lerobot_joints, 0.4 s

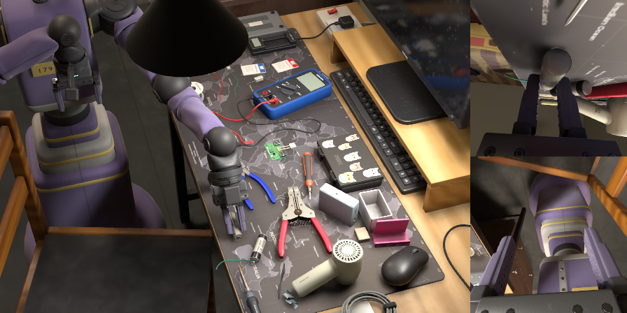R joints 114 8 -70 97 -75 109 -87, 325 36 193, 0 0 -100, 0 -100 0, 68. L joints 76 19 -7 36 24 -62 165, 617 289 24, 61 -2 -79, 3 100 0, 17. Torso joints 176. Camera 1645 29 1241, -70 18 -69, 28 96 -3
{"right_j1.pos": 114.3, "right_j2.pos": 8.3, "right_j3.pos": -70.5, "right_j4.pos": 96.7, "right_j5.pos": -75.0, "right_j6.pos": 109.3, "right_j7.pos": -87.0, "right_grip.pos": 100, "left_j1.pos": 75.6, "left_j2.pos": 19.5, "left_j3.pos": -7.3, "left_j4.pos": 35.8, "left_j5.pos": 24.4, "left_j6.pos": -62.4, "left_j7.pos": 165.1, "left_grip.pos": 25, "t1.pos": 176.1}

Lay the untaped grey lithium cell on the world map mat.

{"right_j1.pos": 114.3, "right_j2.pos": 8.3, "right_j3.pos": -70.5, "right_j4.pos": 96.6, "right_j5.pos": -75.0, "right_j6.pos": 109.3, "right_j7.pos": -87.0, "right_grip.pos": 100, "left_j1.pos": 75.6, "left_j2.pos": 19.5, "left_j3.pos": -7.3, "left_j4.pos": 35.6, "left_j5.pos": 24.5, "left_j6.pos": -62.3, "left_j7.pos": 164.9, "left_grip.pos": 44, "t1.pos": 176.1}
